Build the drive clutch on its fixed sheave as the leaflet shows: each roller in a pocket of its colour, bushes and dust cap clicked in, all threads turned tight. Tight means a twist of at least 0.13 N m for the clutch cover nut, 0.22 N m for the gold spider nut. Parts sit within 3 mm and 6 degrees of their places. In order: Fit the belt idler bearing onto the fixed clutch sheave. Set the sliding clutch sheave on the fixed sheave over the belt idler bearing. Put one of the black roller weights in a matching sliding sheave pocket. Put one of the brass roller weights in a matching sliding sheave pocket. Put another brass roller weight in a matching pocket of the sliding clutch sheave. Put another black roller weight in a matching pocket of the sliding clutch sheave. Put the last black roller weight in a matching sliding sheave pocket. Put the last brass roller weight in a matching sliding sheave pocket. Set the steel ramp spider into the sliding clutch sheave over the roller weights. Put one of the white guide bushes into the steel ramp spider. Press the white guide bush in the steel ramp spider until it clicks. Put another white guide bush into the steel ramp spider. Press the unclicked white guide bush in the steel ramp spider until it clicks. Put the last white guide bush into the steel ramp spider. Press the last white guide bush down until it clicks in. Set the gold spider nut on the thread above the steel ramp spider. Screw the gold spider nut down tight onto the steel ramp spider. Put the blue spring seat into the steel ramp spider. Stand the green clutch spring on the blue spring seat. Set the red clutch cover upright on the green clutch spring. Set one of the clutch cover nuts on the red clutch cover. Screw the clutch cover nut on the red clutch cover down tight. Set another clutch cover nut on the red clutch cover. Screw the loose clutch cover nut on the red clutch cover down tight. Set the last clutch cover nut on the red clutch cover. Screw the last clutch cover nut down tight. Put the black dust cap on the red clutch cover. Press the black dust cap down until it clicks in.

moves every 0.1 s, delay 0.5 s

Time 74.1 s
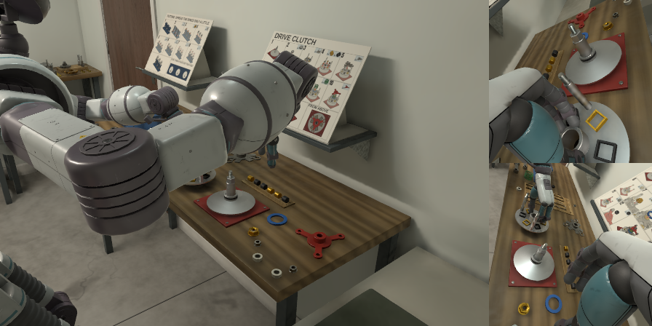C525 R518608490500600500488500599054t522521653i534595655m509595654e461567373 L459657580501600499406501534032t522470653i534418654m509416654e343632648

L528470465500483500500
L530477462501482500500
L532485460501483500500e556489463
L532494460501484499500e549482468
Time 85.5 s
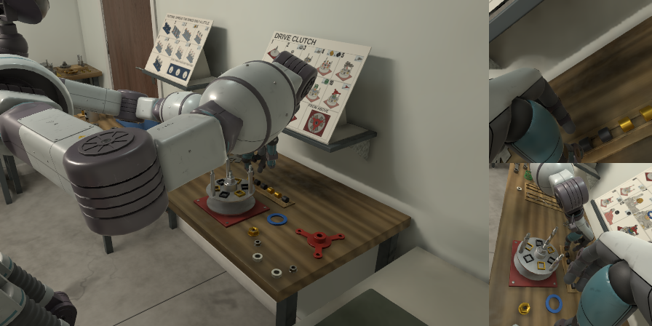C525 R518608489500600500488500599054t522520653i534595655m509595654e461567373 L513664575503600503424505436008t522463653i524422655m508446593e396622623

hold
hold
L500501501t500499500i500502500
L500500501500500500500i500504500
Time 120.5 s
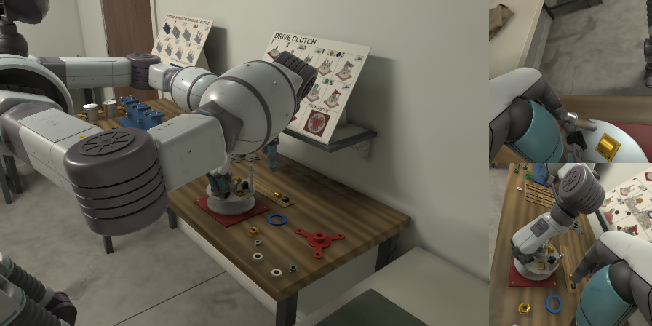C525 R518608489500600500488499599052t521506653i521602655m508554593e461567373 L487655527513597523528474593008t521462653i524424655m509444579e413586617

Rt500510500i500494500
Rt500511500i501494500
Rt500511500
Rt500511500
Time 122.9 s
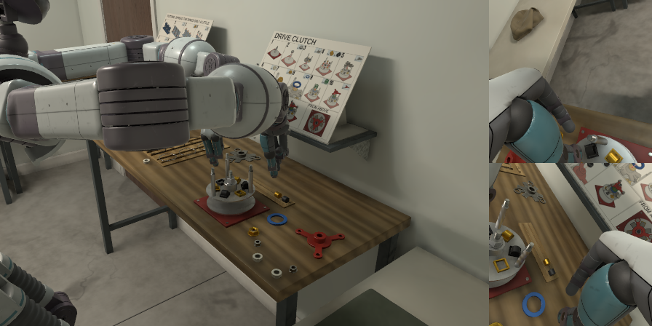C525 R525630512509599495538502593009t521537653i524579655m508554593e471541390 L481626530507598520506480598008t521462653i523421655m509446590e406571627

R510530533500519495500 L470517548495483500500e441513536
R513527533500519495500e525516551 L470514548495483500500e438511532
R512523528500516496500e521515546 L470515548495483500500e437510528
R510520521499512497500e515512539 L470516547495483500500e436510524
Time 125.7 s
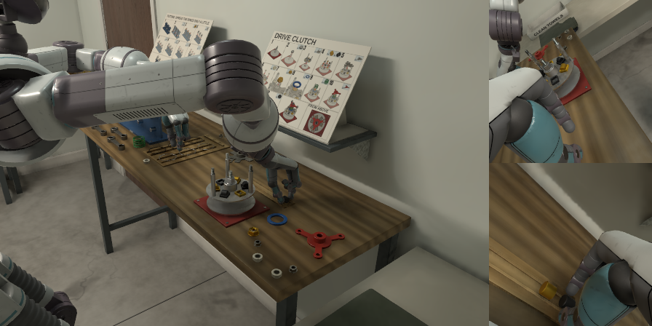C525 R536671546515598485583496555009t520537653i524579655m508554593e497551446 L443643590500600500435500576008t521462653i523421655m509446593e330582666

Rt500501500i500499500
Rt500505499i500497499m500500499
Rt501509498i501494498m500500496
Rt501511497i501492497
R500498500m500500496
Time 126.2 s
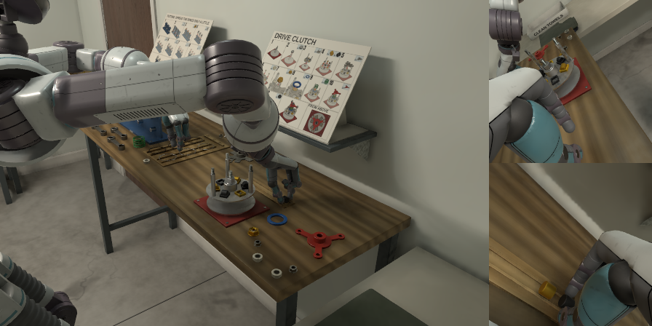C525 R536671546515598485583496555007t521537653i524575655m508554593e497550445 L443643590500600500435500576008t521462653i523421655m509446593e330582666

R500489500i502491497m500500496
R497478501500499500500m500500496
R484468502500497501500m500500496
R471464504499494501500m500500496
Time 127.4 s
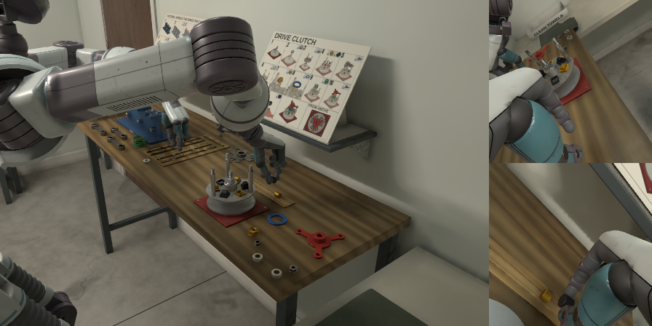C525 R523650548516598486572498570004t521540653i525574655m508554581e492536437 L443643590500600500435500576008t521462653i523421655m509446593e330582666

R484472505496481503500
R483474505496480502500
R481478505497480502500
R480483504496481502500
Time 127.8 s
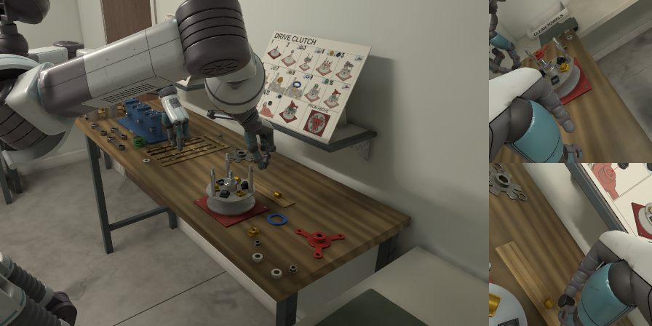C525 R516638550518597486550503586005t521539653i525574655m508555579e487526434 L443643590500600500435500576008t521462653i523421655m509446593e330582666

R478487503496481501500
R477491503496481501500
R476495503496481501500
R476498503496481500500
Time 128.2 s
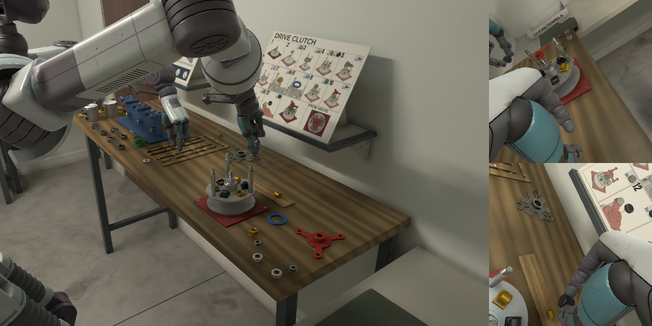C525 R509627552520597486525509596005t521540653i525574655m508555579e483518433 L443643590500600500435500576008t521462653i523421655m509446593e330582666

R476501503496481500500
R476505503496481500500
R477510504496481500500
R477513504497481499500
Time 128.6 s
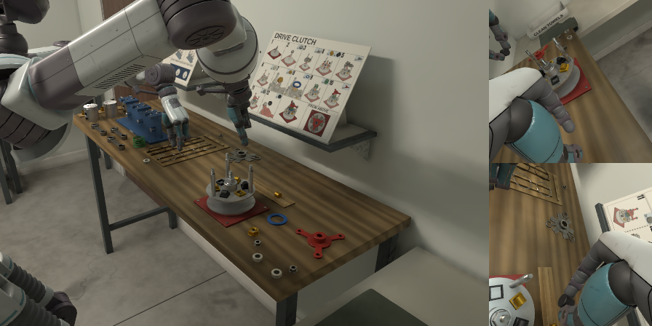C525 R500622553523596486498514599005t521540653i525574655m508555579e482518432 L443643590500600500435500576008t521462653i523421655m509446593e330582666

R477515504497481499500
R479516503497482499500
R483513502497486499500t502509498m500501500
R488510501498490500500
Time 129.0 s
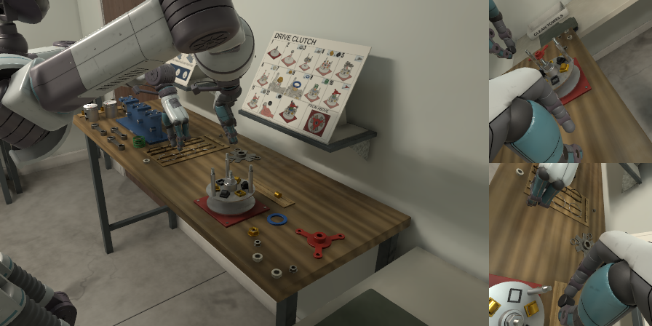C525 R489624555528595488469521593005t521540653i525574655m508555579e484520435 L443643590500600500435500576008t521462653i523421655m509446593e330582666

R493505501499494500500
hold
hold
hold
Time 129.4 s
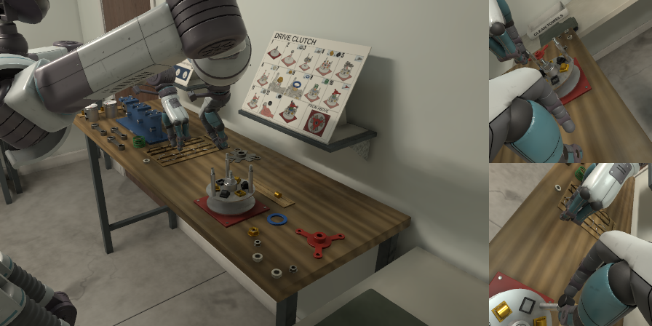C525 R482629556532594491449525582005t521540653i525574655m508555579e487523439 L443643590500600500435500576008t521462653i523421655m509446593e330582666

R501510494
R502521489
R503533488500501501500
R505538492e508518502
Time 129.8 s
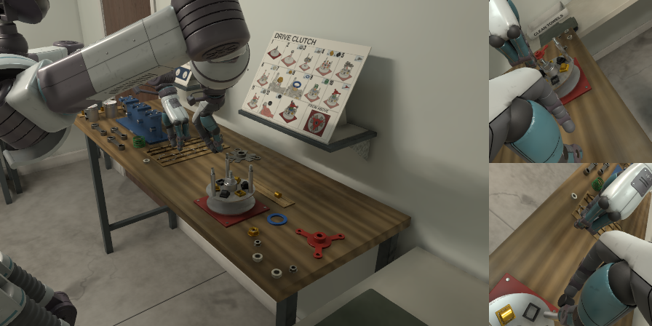C525 R479631556533594492443526578005t522540653i525574655m508556579e488524441 L443643590500600500435500576008t521462653i523421655m509446593e330582666

R504536496
R503527499
R502513500
hold
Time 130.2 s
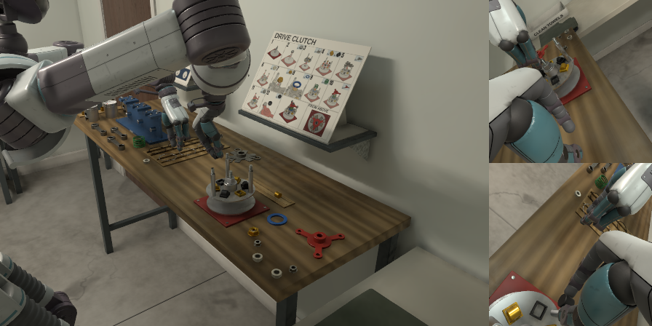C525 R480638553532594492444526578005t522540653i525574655m508556579e489527440 L443643590500600500435500576008t521462653i523421655m509446593e330582666

hold
hold
hold
hold
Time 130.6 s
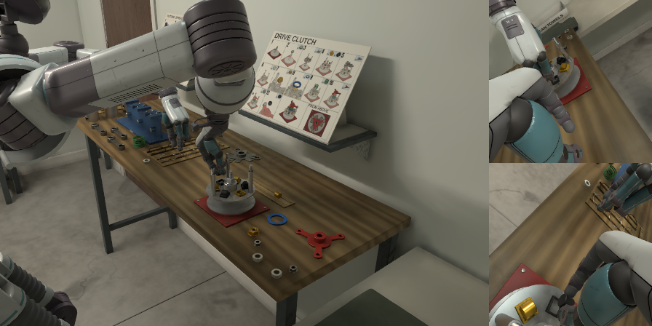C525 R482650552532594492444526579005t522540653i525574655m508556579e491532442 L443643590500600500435500576008t521462653i523421655m509446593e330582666

R502506500501499499500
R503512500502499498500
R503515500502499498500
R502511500
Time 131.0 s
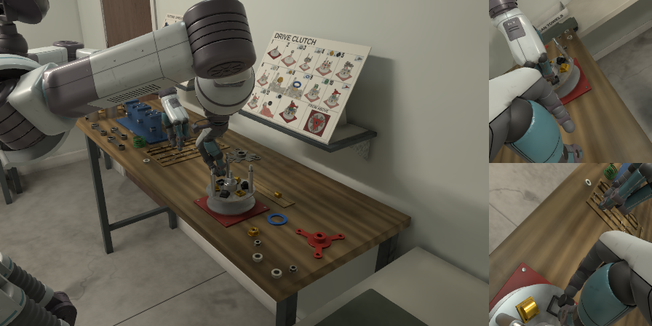C525 R482650552532594492444526579005t522540653i525574655m508556579e491532442 L443643590500600500435500576008t521462653i523421655m509446593e330582666

R501506500
hold
hold
hold
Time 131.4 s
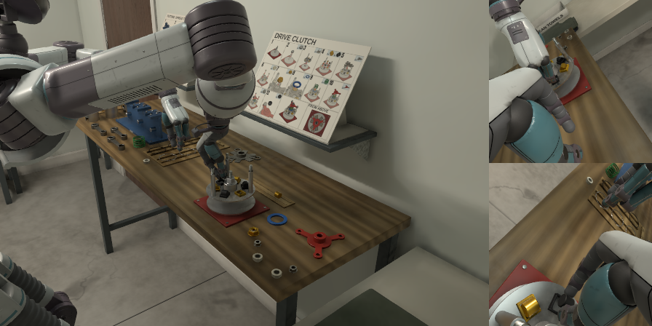C525 R483654552534594494443525578005t522540653i525574655m508556579e492534443 L443643590500600500435500576008t521462653i523421655m509446593e330582666

Rt502507498i500494498
Rt501502500i500498500
R500500500t500499500i500501500
hold
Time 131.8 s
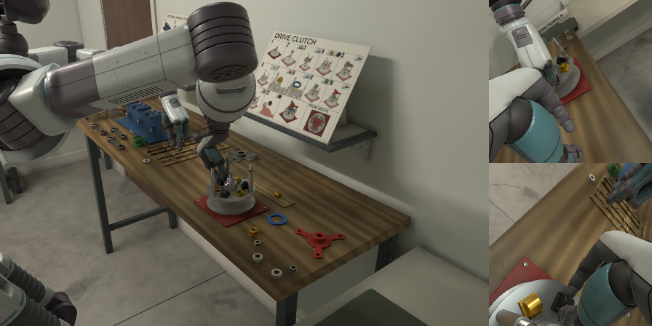C525 R483655552534594495443525578005t522539653i525574655m508556579e492534443 L443643590500600500435500576008t521462653i523421655m509446593e330582666

Rt500499500i500501500
Ri500501500
Rt500499500i500502500
hold
Ri500502500
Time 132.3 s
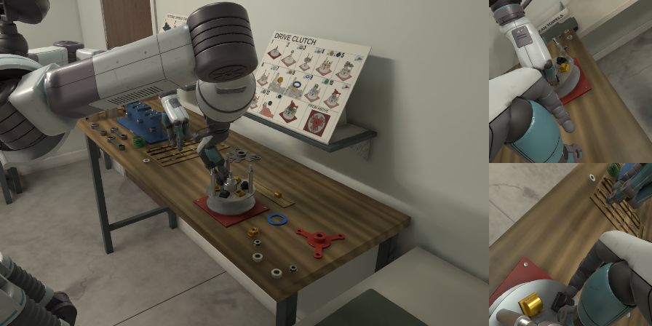C525 R483655552534594495443525578007t522538653i524575655m508556579e492534443 L443643590500600500435500576008t521462653i523421655m509446593e330582666

Ri500502500
R500500500
Ri500502500
R499497501
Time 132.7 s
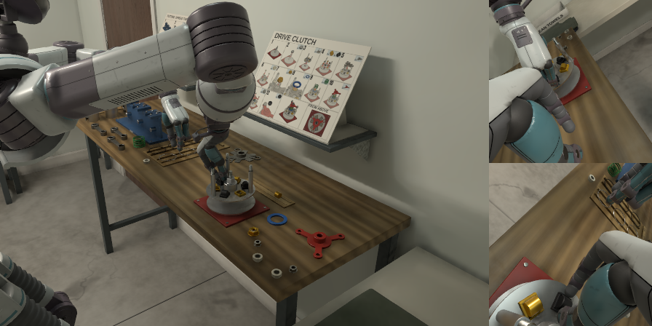C525 R483655552534594495443525578009t522537653i525575655m508556579e492534443 L443643590500600500435500576008t521462653i523421655m509446593e330582666

R496488501499500500500
R492477502m500499503
R491466503i499501501m500499507
R492460504500501501500t500501500m500500507
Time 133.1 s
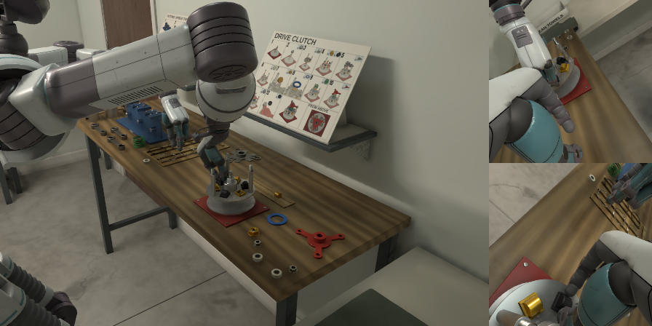C525 R483655552534594495443525578009t522537653i525577654m508556579e492534443 L443643590500600500435500576008t521462653i523421655m509446593e330582666

R500456504501506502500i499500500m500500504
R508459502501512503500m500500503
R515467500501517504500m500500503
R517476499502519504500
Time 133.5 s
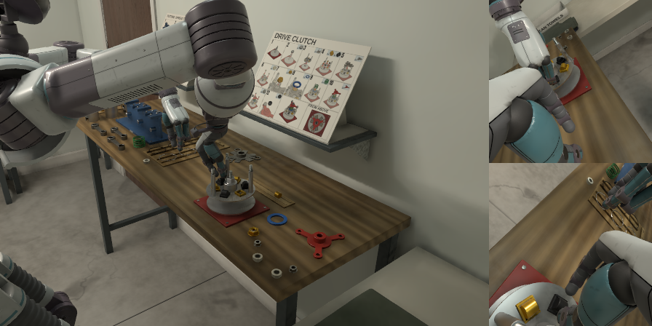C525 R481649553534594494443526578010t522537653i525578654m508556580e490530442 L443643590500600500435500576008t521462653i523421655m509446593e330582666

R519484498502519504500m500500503
R521488498502519503500m500500503
R523492498503519503500
R524495499503518503500m500500502
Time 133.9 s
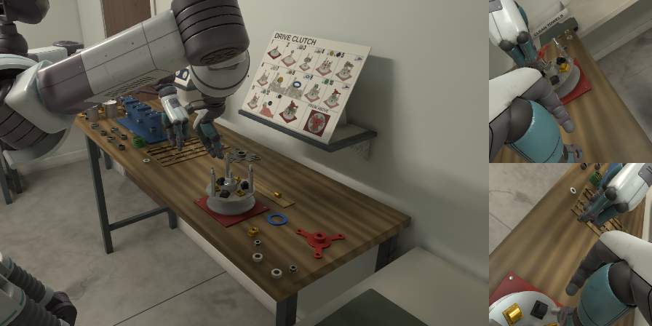C525 R482630554530595491454523586009t522538653i524579655m508555587e486524436 L443643590500600500435500576008t521462653i523421655m509446593e330582666

R524499499503518503500m500500502
R525501499503519502500m500499502
R524504499504519502500
R523507499504518502500
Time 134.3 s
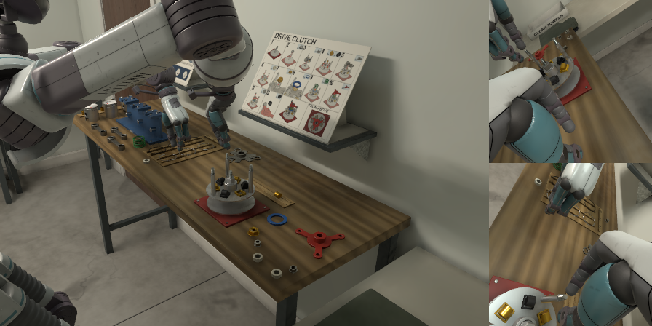C525 R489625553523597487475519595009t522538653i524579655m509555590e484521432 L443643590500600500435500576008t521462653i523421655m509446593e330582666

R522511499504518502500
R521515499504519501500
R519521498504519501500e504505505
R517524498505518500500
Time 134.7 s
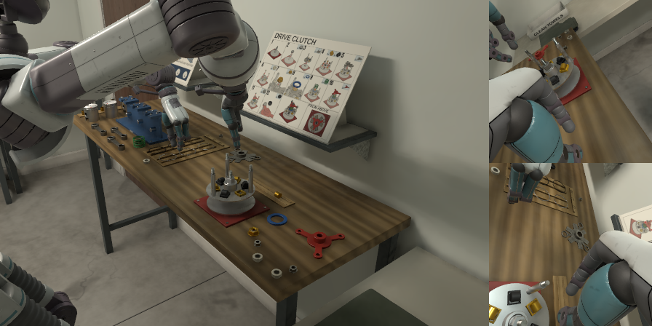C525 R499625552515598486500514599009t522538653i523579655m509555593e483520431 L443643590500600500435500576008t521462653i523421655m509446593e330582666

R517527497505518500500
R517527498505519500500
R516528498504519500500
R517528498504519500500
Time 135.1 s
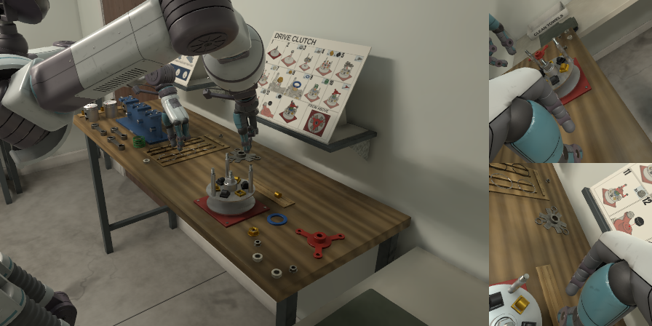C525 R508631552507599489529508595009t522538653i523579655m509554593e484520433 L443643590500600500435500576008t521462653i523421655m509446593e330582666

R518527497505519500500
R520525496505519499500
R523521495505518499500
R524516494504516499500
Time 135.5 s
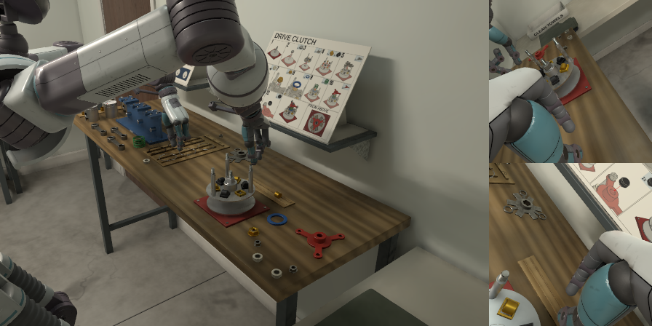C525 R514641551504600494551503586009t522538653i523579655m509554593e488528434 L443643590500600500435500576008t521462653i523421655m509446593e330583666

R521511495503513499500
R515507496502510499500
R509503498
hold
